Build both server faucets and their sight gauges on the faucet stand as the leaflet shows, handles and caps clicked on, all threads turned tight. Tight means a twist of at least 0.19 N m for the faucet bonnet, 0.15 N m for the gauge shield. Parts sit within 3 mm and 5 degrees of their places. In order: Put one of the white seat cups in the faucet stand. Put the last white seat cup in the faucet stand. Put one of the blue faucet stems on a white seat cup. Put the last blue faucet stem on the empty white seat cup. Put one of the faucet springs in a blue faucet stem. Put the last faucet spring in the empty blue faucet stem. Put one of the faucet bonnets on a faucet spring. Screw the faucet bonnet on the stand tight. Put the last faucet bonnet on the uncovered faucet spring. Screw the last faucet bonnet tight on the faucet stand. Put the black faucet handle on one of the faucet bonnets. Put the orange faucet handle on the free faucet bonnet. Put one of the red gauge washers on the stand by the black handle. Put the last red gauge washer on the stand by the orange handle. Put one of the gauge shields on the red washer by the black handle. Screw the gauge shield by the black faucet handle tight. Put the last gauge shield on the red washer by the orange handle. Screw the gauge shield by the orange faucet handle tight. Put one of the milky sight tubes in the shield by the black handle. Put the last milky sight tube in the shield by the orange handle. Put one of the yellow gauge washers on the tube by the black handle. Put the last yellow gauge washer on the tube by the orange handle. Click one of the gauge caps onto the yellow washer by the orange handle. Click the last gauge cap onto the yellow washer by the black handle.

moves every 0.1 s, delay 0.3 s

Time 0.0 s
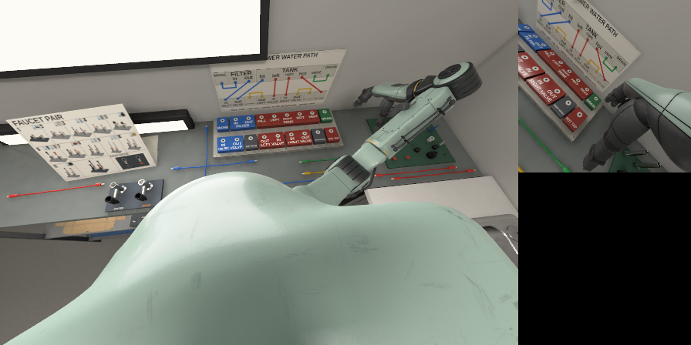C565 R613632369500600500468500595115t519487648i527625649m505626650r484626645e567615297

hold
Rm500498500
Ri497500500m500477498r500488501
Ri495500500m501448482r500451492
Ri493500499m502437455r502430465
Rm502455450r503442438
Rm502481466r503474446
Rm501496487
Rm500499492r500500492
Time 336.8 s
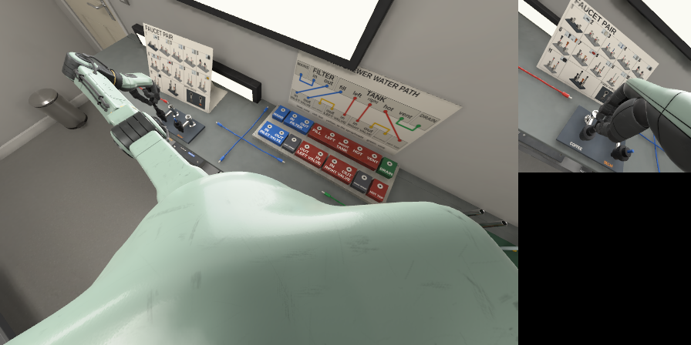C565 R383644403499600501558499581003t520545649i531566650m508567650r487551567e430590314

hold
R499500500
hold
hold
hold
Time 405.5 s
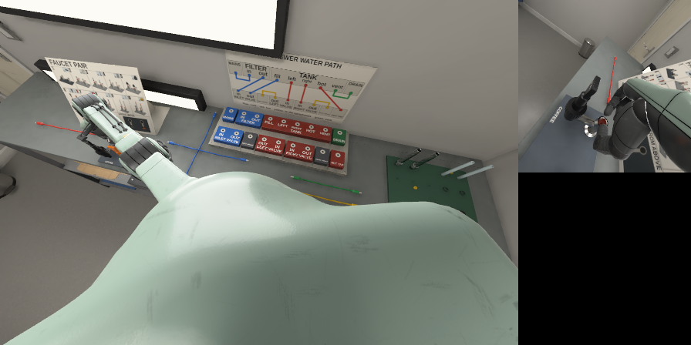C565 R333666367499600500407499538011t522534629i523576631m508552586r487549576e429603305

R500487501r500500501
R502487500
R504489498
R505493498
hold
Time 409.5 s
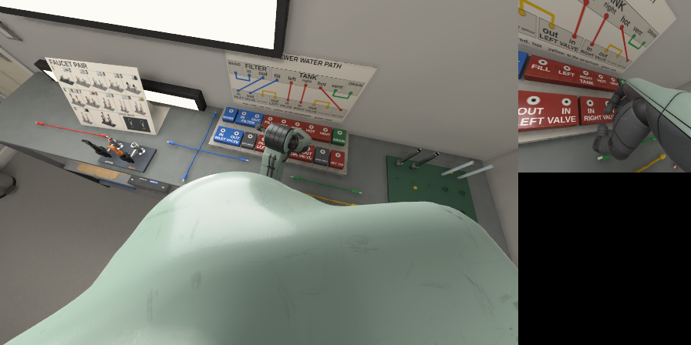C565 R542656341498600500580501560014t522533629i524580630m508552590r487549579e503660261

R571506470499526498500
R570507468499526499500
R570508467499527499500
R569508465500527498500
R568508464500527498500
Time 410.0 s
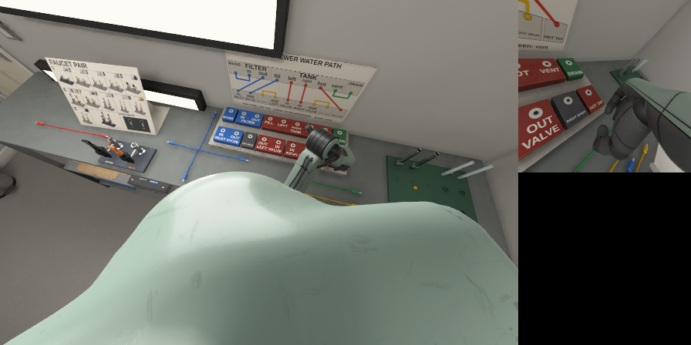C565 R581659326499600501599501516014t522533629i524580630m508552590r487549579e512659264

R567508463499527498500
R567508463499526499500
R567508463499526499500
R566508464499526498500
R561507467499524498500
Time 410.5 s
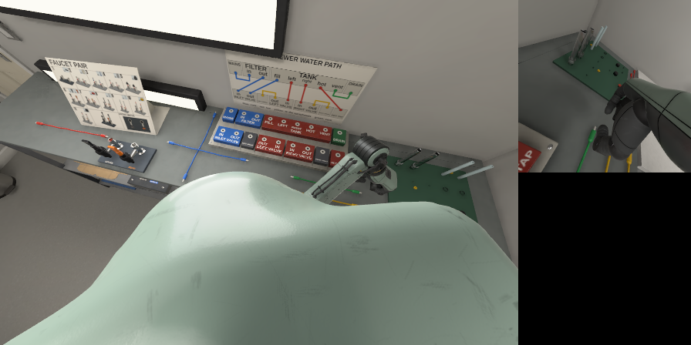C565 R617664306499600501594502466014t522533629i524580630m508552590r487549579e528654268

R555506469499522499500
R549505473500520499500
R544505476500517498500
R536505479499515498500
R529506483499513499500
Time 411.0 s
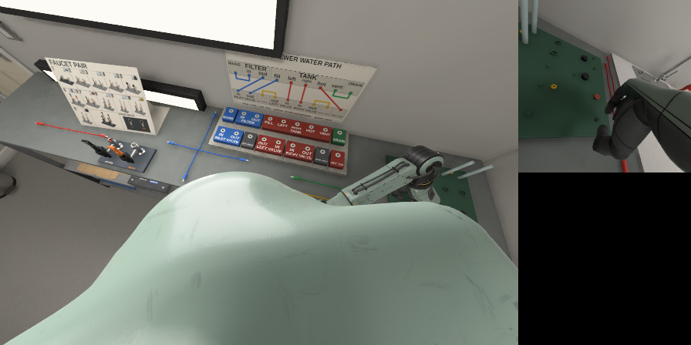C565 R650668287498600501570502428014t522533629i524580630m508552590r487549579e552643271

R519511490500508499500
R509515496
R502512498
hold
hold
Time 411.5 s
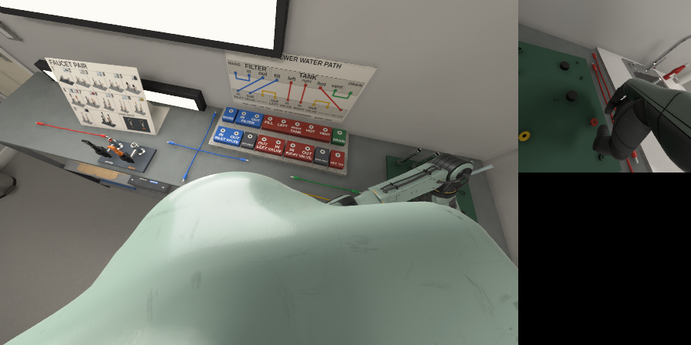C565 R666673279499600501552501415014t522533629i524580630m508552590r487549579e567631272

hold
R503501504499499500500
R505501508499498500500
R504500506
hold
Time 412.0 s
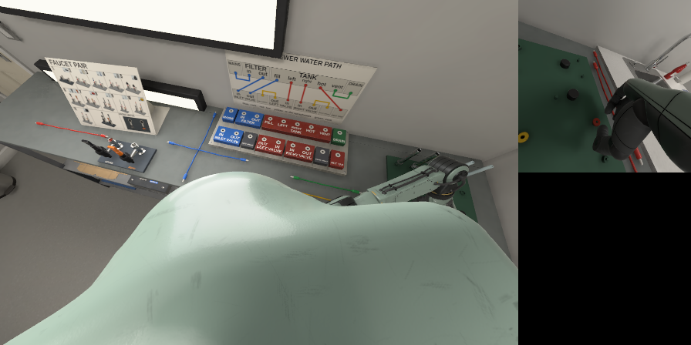C565 R666675279500600500553500415014t522533629i524580630m508552590r487549579e567631271

hold
hold
hold
R501502499
R502505497
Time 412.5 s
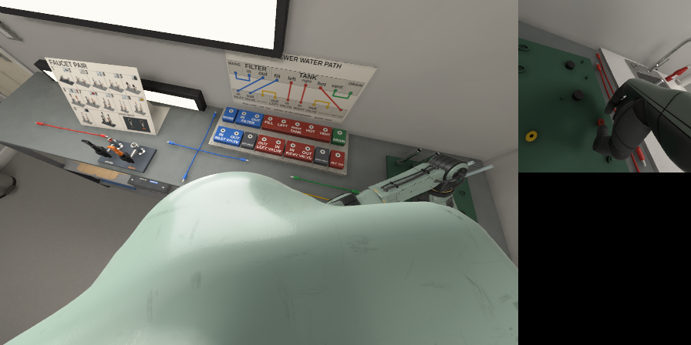C565 R668675281500600500554500416014t522533629i524580630m508552590r487549579e568629273

R501506497
R500506498
R500506499
R500504500
R500502500
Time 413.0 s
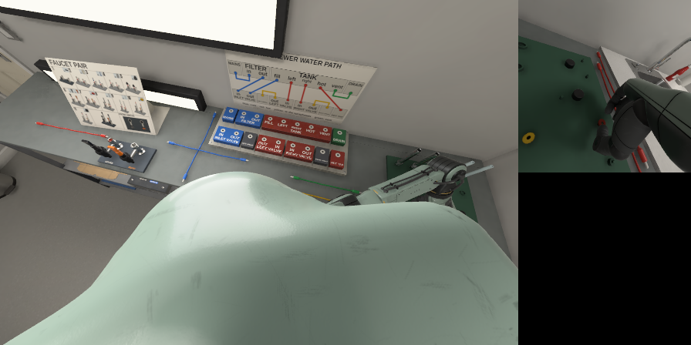C565 R668678280500600500554500416014t522533629i524580630m508552590r487549579e568629272

hold
hold
Rt500502500i500498500
Rt500505500i500495500
hold
Ri500495500
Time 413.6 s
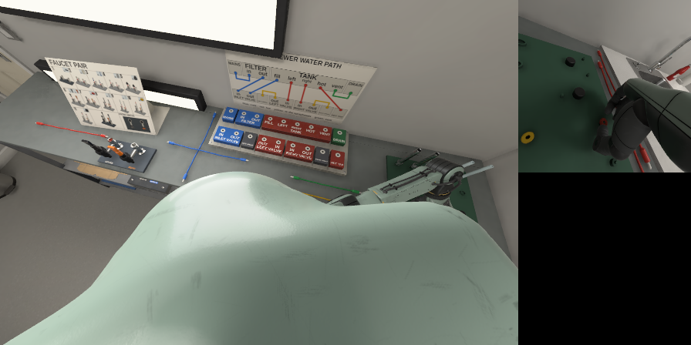C565 R668679279500600500554500416014t522533629i524580630m508552590r487549579e568630272

Ri501495500
Rt500501500i501495500
Rt500502500i501495500
Rt500503500i500495500
Rt500504500i500495500
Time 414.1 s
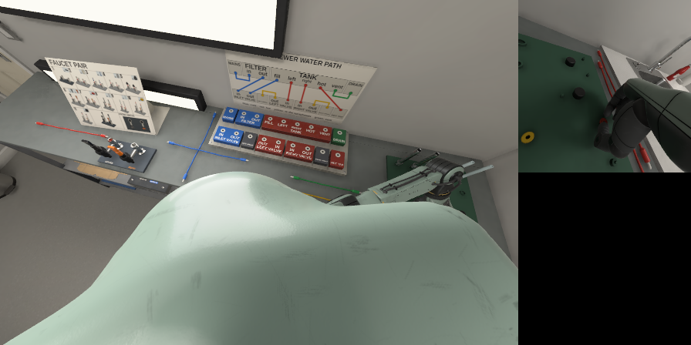C565 R668679279500600500554500416005t522538629i524572631m508552590r487549579e568630272

Rt500501499i500499499m500500499r500500499
Rm500500498r500500498
Rm500500497r500500497
Rm500500497
hold
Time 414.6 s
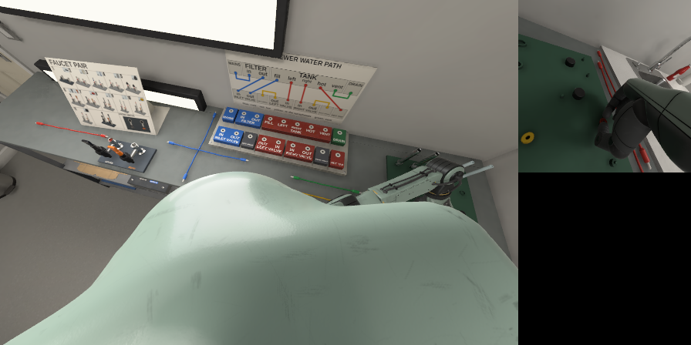C565 R668679279500600500554500416003t522539630i524569631m508552589r487549579e568630272

Rt500502499i500497499m500500498r500500499
hold
R500497500
R500494500
R500492500
R498490501500499500500
R488489506500495500500
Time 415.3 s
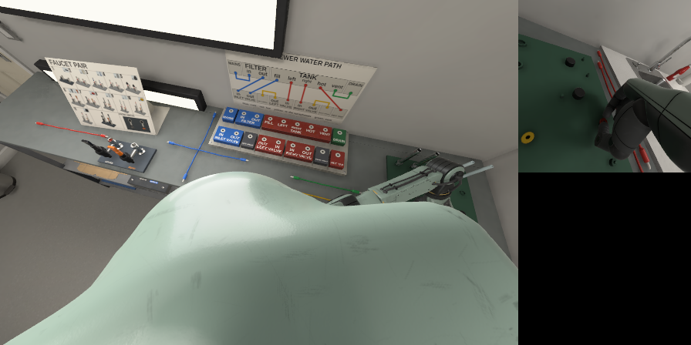C565 R668678279500600500554500416003t522538629i524569631m508552585r487549576e568630272

R476490513500490500500
R466492518500486500500
R460493521500483501500
R456494522500481501500
R453494524500479500500
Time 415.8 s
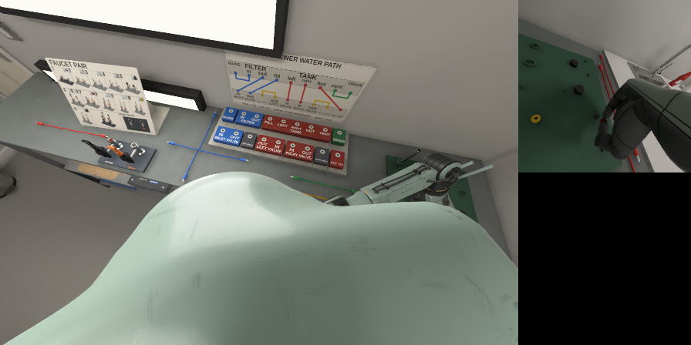C565 R661673283500600500563500422003t522538629i524569631m508552585r487549576e563634272

R449494526500478501500
R442493530500475501500
R436491534500472501500
R433491535500471501500
R432491536500470501500
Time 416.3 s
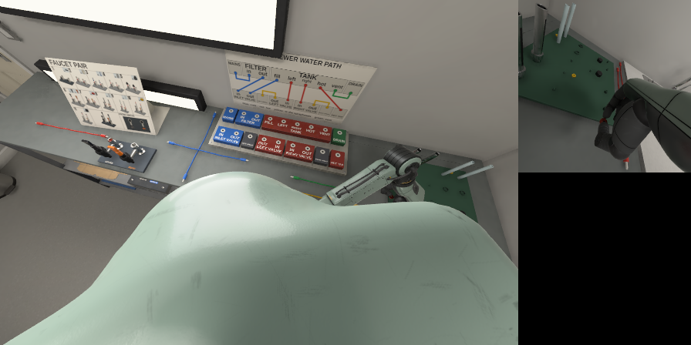C565 R636669297500600500588499452003t522538629i524569631m508552585r487549576e542649269

R432491535500470502500
R431491535500470502500
R431492534501470501500
R430493533501470502500
R429493531500470502500
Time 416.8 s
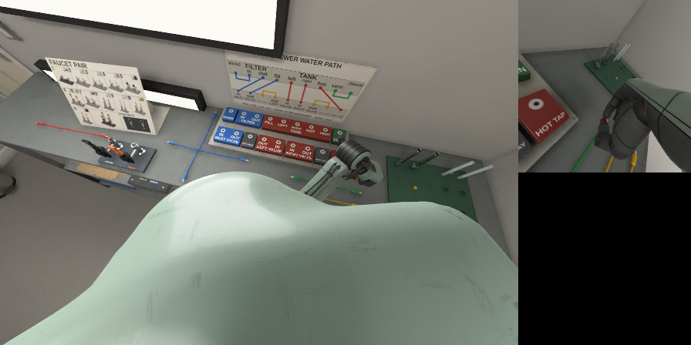C565 R599664316501600499600499505003t522538629i524569631m508552585r487549576e520657264

R429493529500470502500
R428494527501470502500
R426495525500470502500
R426495523500470501500
R426496522501470502500
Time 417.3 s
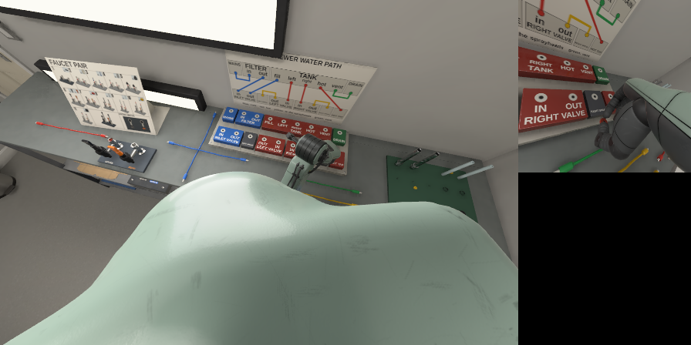C565 R561660334501600499581499558003t522538629i524569631m508552585r487549576e507660258

R425497520500470502500
R424498518500470502500
R424498516500471502500
R423498515500471502500
R423499513500471502500
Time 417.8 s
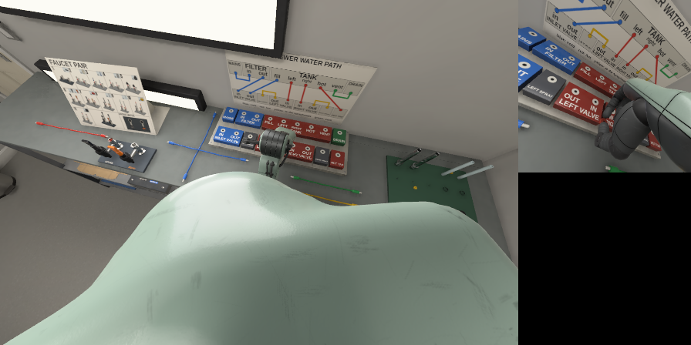C565 R520657346502600499538500593003t522538629i524569631m508552585r487549576e502661256

R423500511500472502500
R422500510500472502500
R422501508500472502500
R422501506500472502500
R422501505500473502500
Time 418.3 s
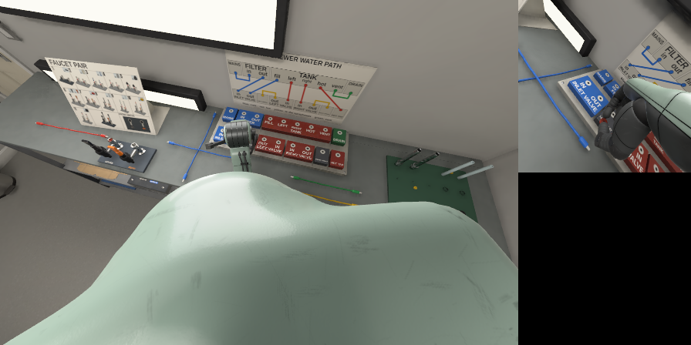C565 R479657353502600499485501599003t522538629i524569631m508552585r487549576e497660263

R422502504500473502500
R422503503500473502500
R422502503500473502500
R422502503500473502500
R423502503500474502500
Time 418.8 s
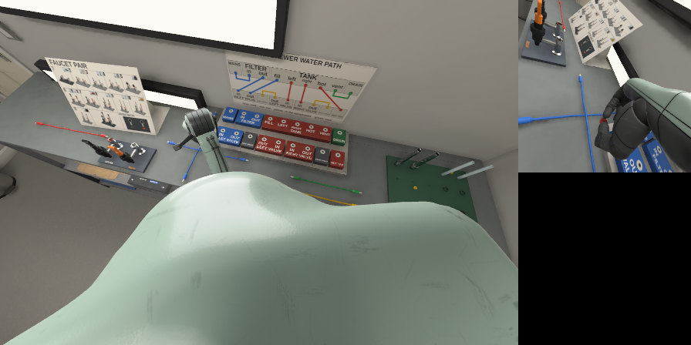C565 R436658356502600500438501578003t522538629i524569631m508552585r487549576e487656275

R425502503501474502500
R429501502501475502500
R435501502500478502500
R443501502500481502500
R449501502500483501500
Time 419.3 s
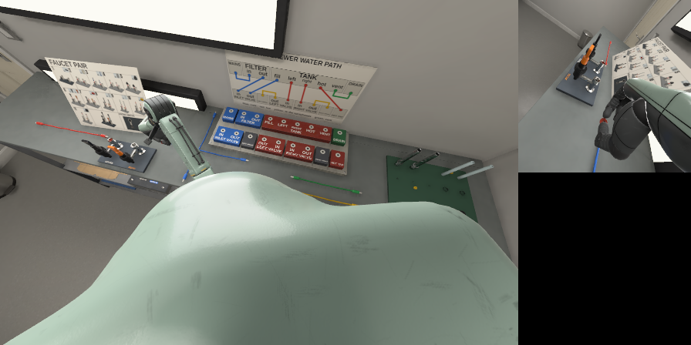C565 R395659358502600500408501539003t522538629i524569631m508552585r487549576e469646289

R457501501500484501500
R464501501500486502500
R475506501501491502500
R486511501
R494510500
